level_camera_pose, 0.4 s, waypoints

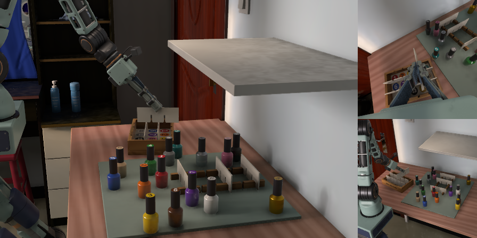R -73 385 1376, 67 74 -4, -6 0 -100, 2. Base. Camera 536, 0 30 95, 100 0 0
R482596594567574496494500400002 B500500500

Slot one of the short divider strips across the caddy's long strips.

R477599593567574501501500400000
